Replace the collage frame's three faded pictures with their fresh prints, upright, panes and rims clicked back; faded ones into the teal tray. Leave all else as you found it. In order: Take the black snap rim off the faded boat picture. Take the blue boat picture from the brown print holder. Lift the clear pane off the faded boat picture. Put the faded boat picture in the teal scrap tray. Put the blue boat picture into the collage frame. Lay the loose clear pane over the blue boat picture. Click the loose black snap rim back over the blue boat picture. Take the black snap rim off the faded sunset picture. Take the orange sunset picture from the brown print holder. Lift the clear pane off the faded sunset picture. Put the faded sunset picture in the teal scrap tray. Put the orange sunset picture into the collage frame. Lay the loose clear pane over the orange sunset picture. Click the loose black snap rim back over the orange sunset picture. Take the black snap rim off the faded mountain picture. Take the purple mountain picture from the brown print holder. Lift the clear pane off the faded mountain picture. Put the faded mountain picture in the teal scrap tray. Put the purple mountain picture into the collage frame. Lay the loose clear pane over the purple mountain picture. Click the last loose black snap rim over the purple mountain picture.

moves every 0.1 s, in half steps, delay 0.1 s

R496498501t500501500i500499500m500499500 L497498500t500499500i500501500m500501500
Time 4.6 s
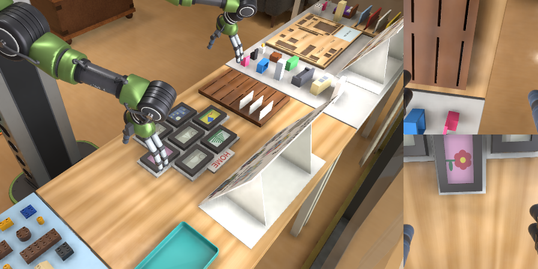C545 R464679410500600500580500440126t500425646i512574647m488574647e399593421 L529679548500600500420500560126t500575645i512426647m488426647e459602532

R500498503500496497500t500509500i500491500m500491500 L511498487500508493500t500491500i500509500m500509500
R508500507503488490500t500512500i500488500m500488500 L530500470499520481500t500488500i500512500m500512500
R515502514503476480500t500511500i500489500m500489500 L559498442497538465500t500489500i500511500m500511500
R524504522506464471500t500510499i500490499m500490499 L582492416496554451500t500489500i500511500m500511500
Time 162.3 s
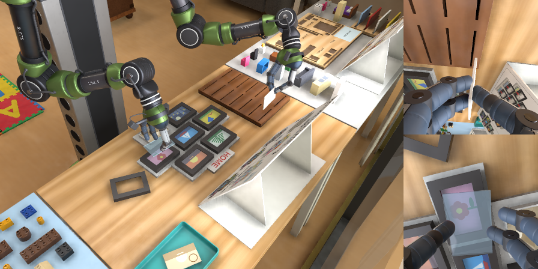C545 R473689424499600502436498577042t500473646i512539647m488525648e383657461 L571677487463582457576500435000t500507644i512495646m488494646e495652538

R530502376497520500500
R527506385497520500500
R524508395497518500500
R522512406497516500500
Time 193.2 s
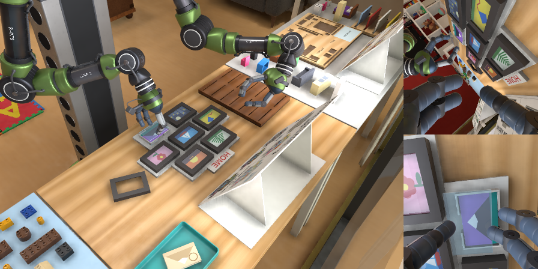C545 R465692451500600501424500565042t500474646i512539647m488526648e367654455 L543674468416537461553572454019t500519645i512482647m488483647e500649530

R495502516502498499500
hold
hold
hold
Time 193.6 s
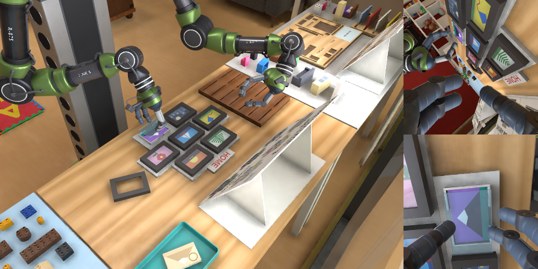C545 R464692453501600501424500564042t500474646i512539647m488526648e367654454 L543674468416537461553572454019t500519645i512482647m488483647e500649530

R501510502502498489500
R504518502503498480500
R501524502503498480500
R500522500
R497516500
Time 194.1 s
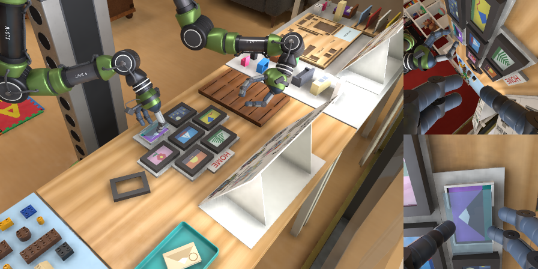C545 R465695453508600503423505564042t500474646i512539647m488526648e361652454 L543674468416537461553572454019t500519645i512482647m488483647e500649530

R496510501
R493506500
R490502500
R493504500499500506500
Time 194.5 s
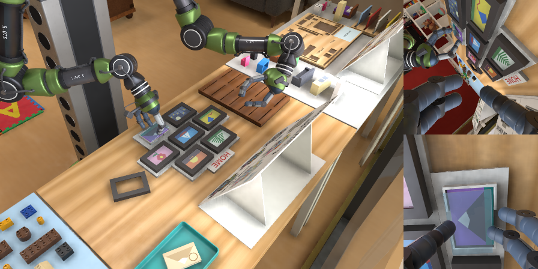C545 R465697453510599503423506564042t500474646i512539647m488526648e360652454 L543674468416537461553572454019t500519645i512482647m488483647e500649530

R496504501498500511500
R501506502496500518500
R504508502496500518500
R503506500496500515500
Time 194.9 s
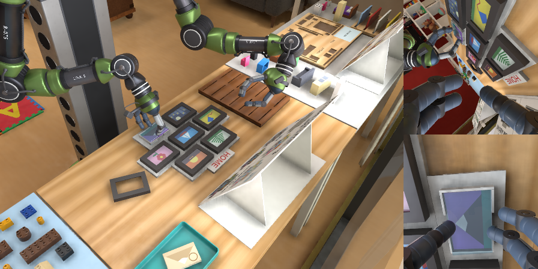C545 R464698453504600502423502564042t500474646i512539647m488526648e364653454 L543674468416537461553572454019t500519645i512482647m488483647e500649530

hold
hold
hold
hold
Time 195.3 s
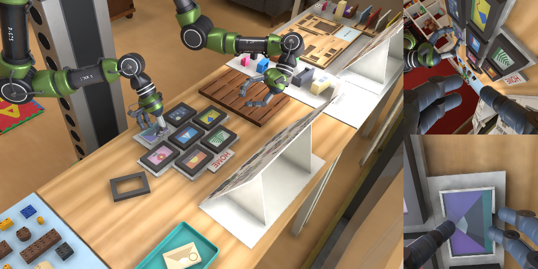C545 R465698453499600500423499564042t500474646i512539647m488526648e367654454 L543674468416537461553572454019t500519645i512482647m488483647e500649530

Rt500502499m500496499
Rt500501500m500499500
Rt500499500i500501500m500501500
Rt500498500i500503500m500502500
Rt500496500i500504500m500504500
Rt500495500i500505500m500505500
Rt500485500i500512500m500515499
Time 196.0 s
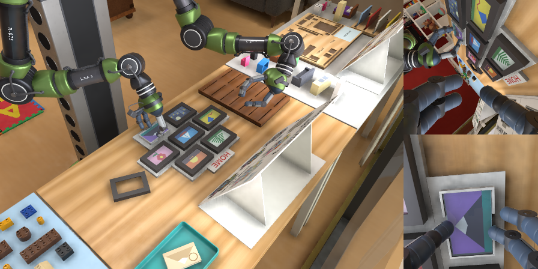C545 R465698453499600500423499564048t500470646i512543647m488529648e367654454 L543674468416537461553572454019t500519645i512482647m488483647e500649530

Rt500478499i500518500m500521499
Rt500482499i500514500m500517499
Rt500490499i500505499m500510499
Ri500498499
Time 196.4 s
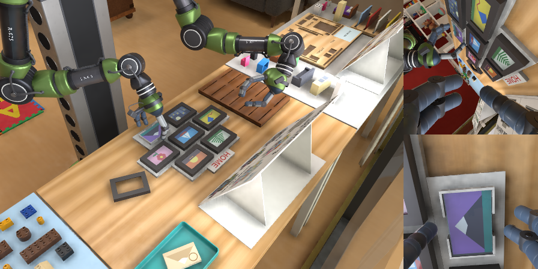C545 R465698453499600500423499564084t500452646i512558647m488548647e367654454 L543674468416537461553572454019t500519645i512482647m488483647e500649530

Ri500495500
R498498501i500494500
R498494501i500493500
R498488501
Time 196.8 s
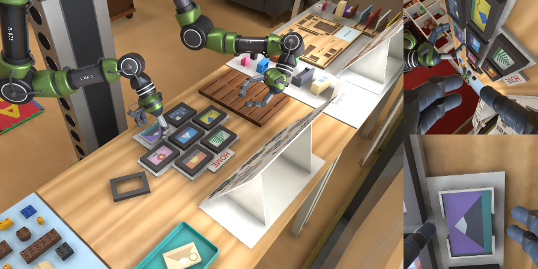C545 R465698453499600500423499564082t500451646i512551647m488549647e367654454 L543674468416537461553572454019t500519645i512482647m488483647e500649530

R498478501t500498500i500497500
R499470498t500499500
R495464486500504500500
R492462469500510500500t500501500
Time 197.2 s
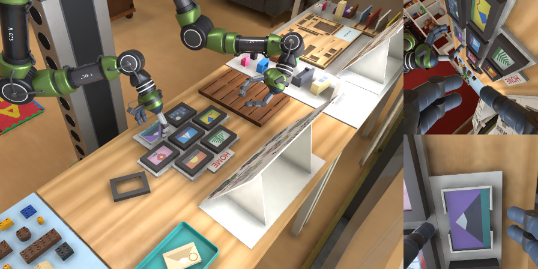C545 R465694452499600500423499564082t500450646i512549647m488549647e367654454 L543674468416537461553572454019t500519645i512482647m488483647e500649530

R483466438500518500500
R478474410500526500500
R470482385500532500500
R467490372500536500500
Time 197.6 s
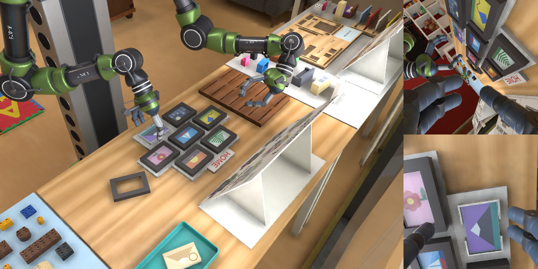C545 R462690440499600501431498573081t500450646i512549647m488549647e367654459 L543674468416537461553572454019t500519645i512482647m488483647e500649530

R467496365499538498500
R466500363497540500500
R467506365497540500500
R465512369498538501500
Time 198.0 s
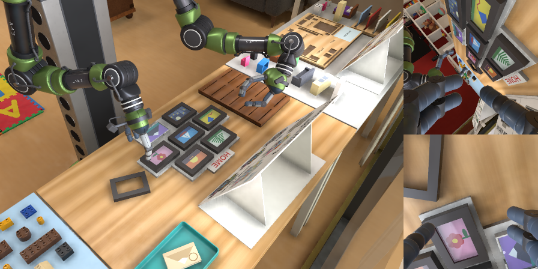C545 R457690419500600502448498585081t500451646i512549647m488549647e372655467 L543674468416537461553572454019t500519645i512482647m488483647e500649530

R470514383498534501500
R473512400498528501500
R481508424497520500500
R486506448497514500500
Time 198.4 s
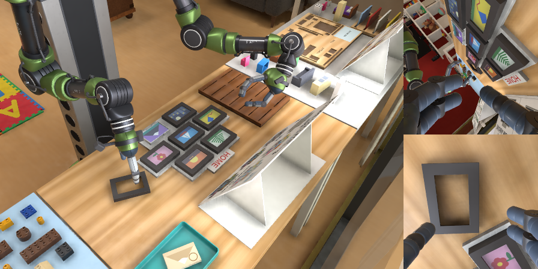C545 R453692402500600502463498593081t500451646i512549647m488549647e380656468 L543674468416537461553572454019t500519645i512482647m488483647e500649530

R490504470
hold
R496500495498502501500
hold
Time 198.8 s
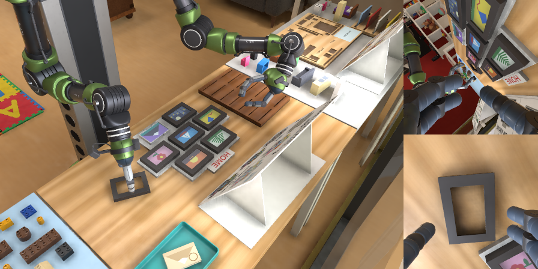C545 R452692399500600501466499594081t500451646i512549647m488549647e381657468 L543674468416537461553572454019t500519645i512482647m488483647e500649530

hold
hold
R500512500
R500526500
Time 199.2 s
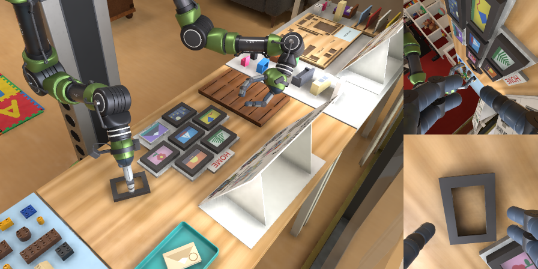C545 R453692398499600501466499594081t500451646i512549647m488549647e382657467 L543674468416537461553572454019t500519645i512482647m488483647e500649530

R500540500
R500544500
R500542500
R498536501
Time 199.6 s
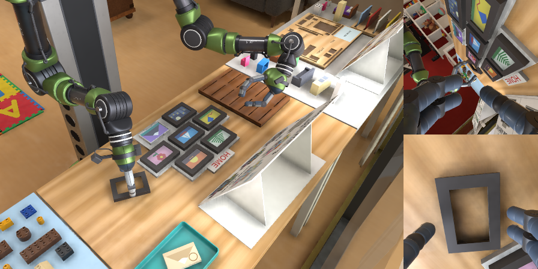C545 R453699398499600501466499594081t500451646i512549647m488549647e381657468 L543674468416537461553572454019t500519645i512482647m488483647e500649530

R498528501
R497520500
hold
hold
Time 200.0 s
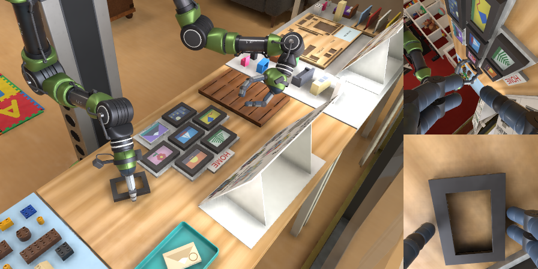C545 R453703398499600501466499594081t500451646i512549647m488549647e380656468 L543674468416537461553572454019t500519645i512482647m488483647e500649530

hold
R498500501
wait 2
Rt500508500i500492500m500492500
Rt500503500i500498500m500498500
Rt500511500i500492500m500492500
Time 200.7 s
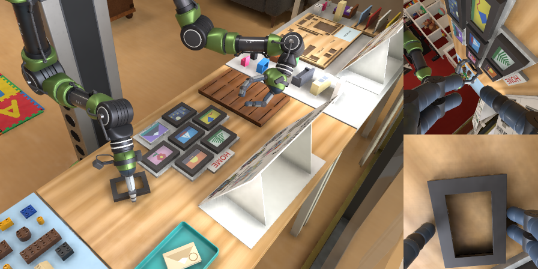C545 R453703398499600501466499594075t500454646i512546647m488546647e380656468 L543674468416537461553572454019t500519645i512482647m488483647e500649530

Rt500519498i500486499m500486499
Rt500525496i500480498m500480498
hold
Rt500525495i500477497m500478497
hold
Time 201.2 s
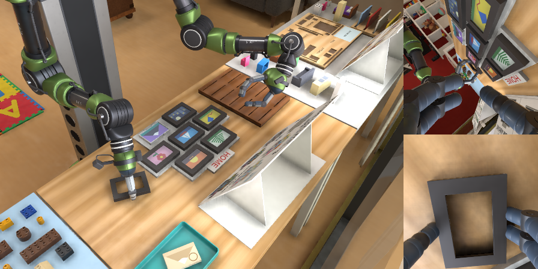C545 R453703398499600501466499594070t500458645i512545647m488545647e380656468 L543674468416537461553572454019t500519645i512482647m488483647e500649530

R498496501
R498490501
R498482501
R498474501
R500462503
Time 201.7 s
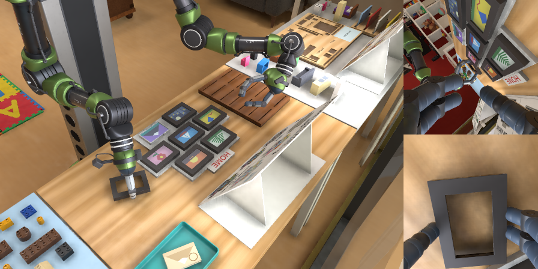C545 R453701398499600501466499594070t500458645i512545647m488545647e380656468 L543674468416537461553572454019t500519645i512482647m488483647e500649530

R500446507
R506438528500492500500
R515442564500482500500
R524456602500472500500
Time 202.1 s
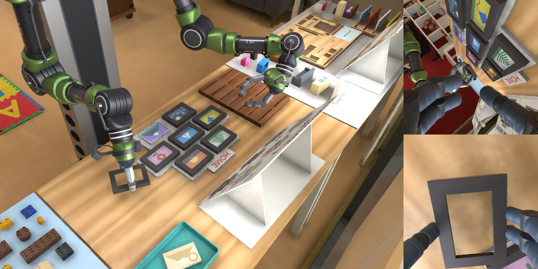C545 R454693402500600501463499593070t500458645i512545647m488545647e380656468 L543674468416537461553572454019t500519645i512482647m488483647e500649530

R530472627500466500500
R532484641502462499500
R533494645502460499500
R533504645502460499500
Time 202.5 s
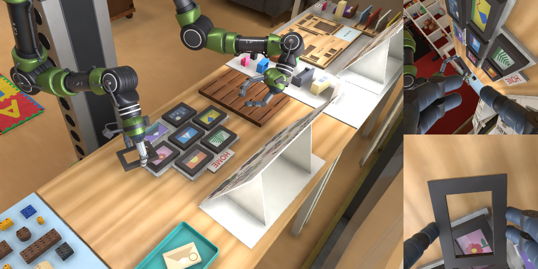C545 R459689422499600500446500584070t500458645i512545647m488545647e371655466 L543674468416537461553572454019t500519645i512482647m488483647e500649530

R533510645502460499500
R532514636502464499500
R528514621502468499500
R523512598502474499500
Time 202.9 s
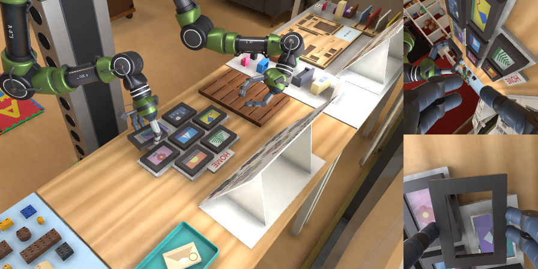C545 R464691444499600499430500571070t500458645i512545647m488545647e367654457 L543674468416537461553572454019t500519645i512482647m488483647e500649530

R517508572502480499500
R510506547
R505504526
hold
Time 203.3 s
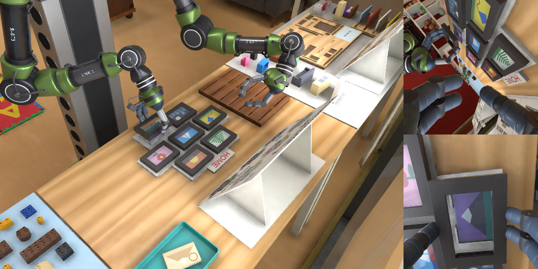C545 R466692453500600499424500565070t500458645i512545647m488545647e369655454 L543674468416537461553572454019t500519645i512482647m488483647e500649530

R498500504502498499500
hold
hold
R498498501
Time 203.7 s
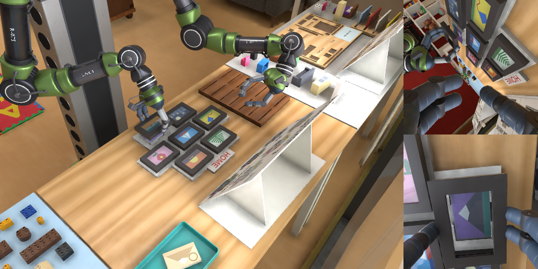C545 R466692454500600500424500565070t500458645i512545647m488545647e369655454 L543674468416537461553572454019t500519645i512482647m488483647e500649530

R500508500501500502500t500536490i500468494m500469494
R500526500502500506500t500541487i500464492m500464492
R500536500t500542485i500462491m500463491
R500532500t500542486
R500524500
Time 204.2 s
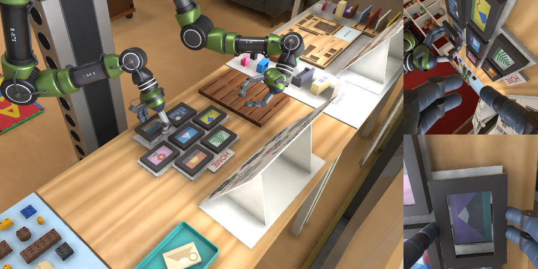C545 R466696454498600501424498565069t500459645i512545647m488545647e370655454 L543674468416537461553572454019t500519645i512482647m488483647e500649530

R500518500
R498516501
R498516501
R498512501
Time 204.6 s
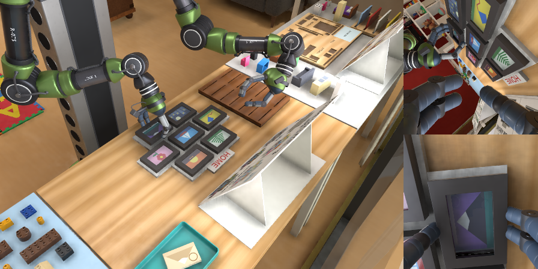C545 R466699454497600501424497565069t500459645i512545647m488545647e369655454 L543674468416537461553572454019t500519645i512482647m488483647e500649530

R498508501
hold
hold
hold
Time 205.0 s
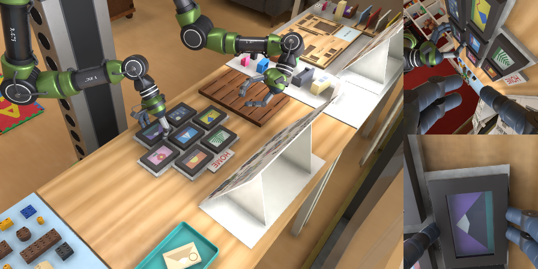C545 R466700454498600501424497565069t500459645i512545647m488545647e369655454 L543674468416537461553572454019t500519645i512482647m488483647e500649530

R498508501
R498516501
R498522501
R497528500
R497528500t500542486i500463492m500464492
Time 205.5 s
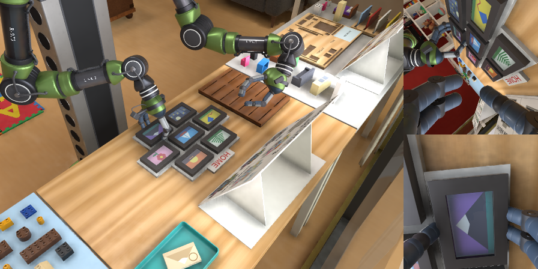C545 R466701454498600501424498565069t500459645i512545646m488545646e369655454 L543674469416537461553572454019t500519645i512482647m488483647e500648530

R498524501
R497516502
R497506502
R497498502
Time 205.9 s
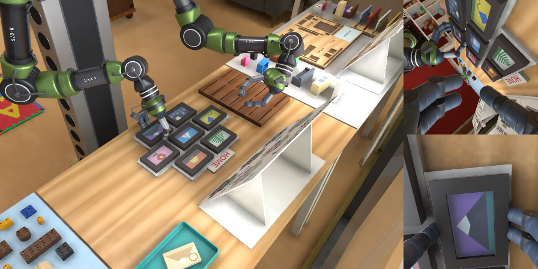C545 R466701453498600501424498565069t500459644i512545646m488545646e369655454 L543674468416537461553572454019t500519645i512482647m488483647e501648529

R497494502
R497492502
hold
hold
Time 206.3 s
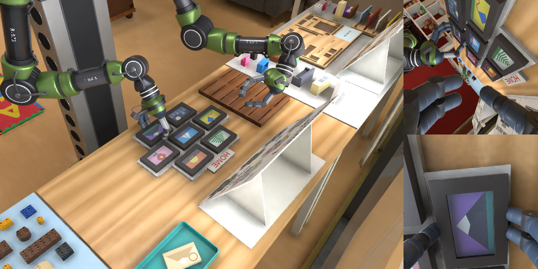C545 R466701453497600501424497565069t500459644i512545646m488545646e369655454 L543674468416537461553572454019t500519645i512482647m488483647e500649530

hold
Rt500532492i500471496m500472496
Rt500511499i500490500m500490500
Rt500499500i500501500m500501500
Rt500498500i500502500m500502500
Rt500498500i500503500m500503500
hold
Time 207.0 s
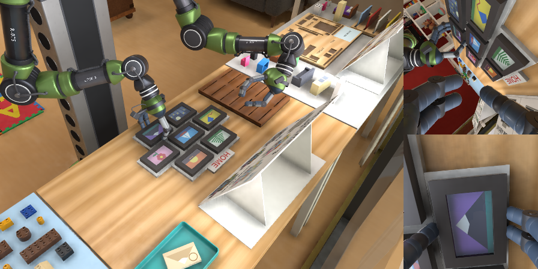C545 R466700454498600501424498565074t500456645i512547647m488547646e369655454 L543674468416537461553572454019t500519645i512482647m488483647e500649530

Ri500502500m500502500
Ri500499500m500499500
Ri500498500
R498492501
R498480501
R498464501t500500499
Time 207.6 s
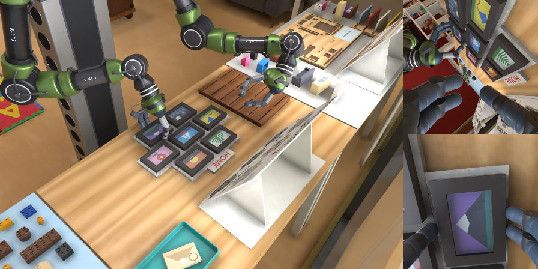C545 R466699454497600501424497565075t500455645i512547647m488547647e369655454 L543674468416537461553572454019t500519645i512482647m488483647e500649530

R499452498
R500438490500502500500t500497500
R502428476500504500500t500497501m500499500
R505428449500510500500
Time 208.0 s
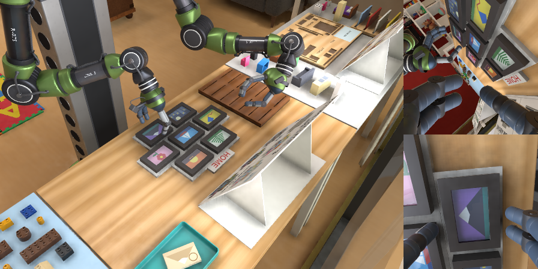C545 R467691452498600501424498565077t500453644i512547647m488547647e371655455 L543674468416537461553572454019t500519645i512482647m488483647e500649530

R507432422500516500500
R511442397500522500500
R513450380500526500500
R514458372498528501500
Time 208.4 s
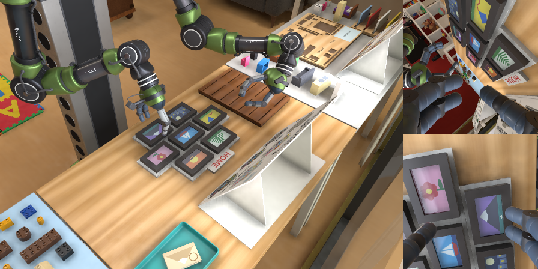C545 R469681438498600502431497572078t500452645i512547647m488547647e378657459 L543674468416537461553572454019t500519645i512482647m488483647e500649530

R512462369498528501500
R511466377498526501500
R509468388498524501500
R510474406498520501500
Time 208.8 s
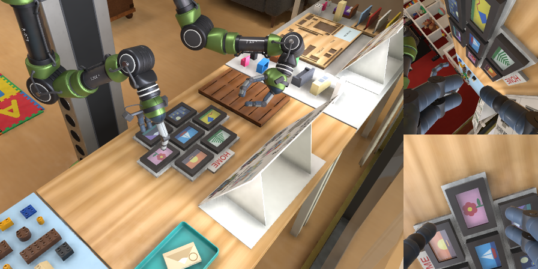C545 R471675419498600503442496582078t500452645i512547647m488547647e390658459 L543674468416537461553572454019t500519645i512482647m488483647e500649530

R507478422497518500500
R504484442497512500500
R503488460497510500500
R500492477
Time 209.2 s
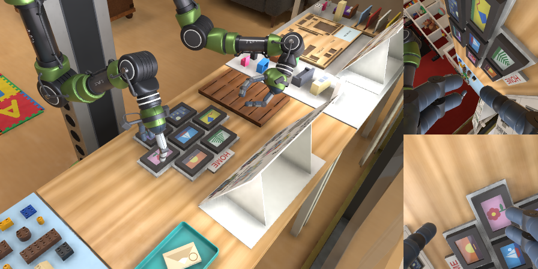C545 R472672408498600502449497586078t500452645i512547647m488547647e397658456 L543674468416537461553572454019t500519645i512482647m488483647e500649530

hold
R498498497500500500500
hold
hold
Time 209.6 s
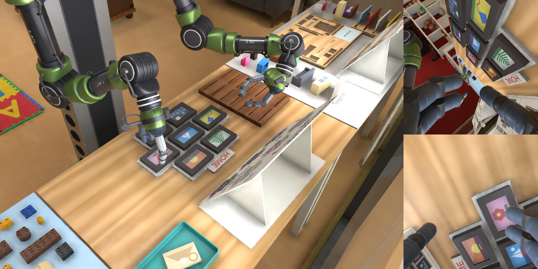C545 R472672407498600502450497587078t500452645i512547647m488547647e398658455 L543674468416537461553572454019t500519645i512482647m488483647e500649530

hold
hold
hold
hold
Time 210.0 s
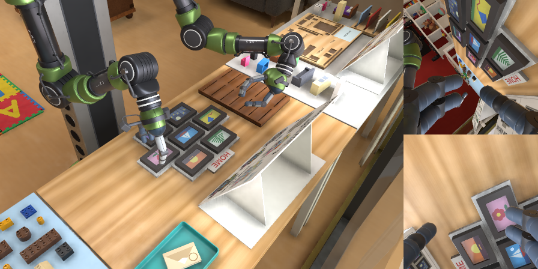C545 R472672407498600502450497587078t500452645i512547647m488547647e398658455 L543674468416537461553572454019t500519645i512482647m488483647e500649530

hold
hold
hold
hold
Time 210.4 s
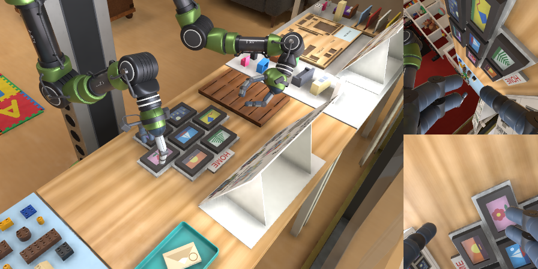C545 R472672407498600502450497587078t500452645i512547647m488547647e398658455 L543674468416537461553572454019t500519645i512482647m488483647e500649530

done
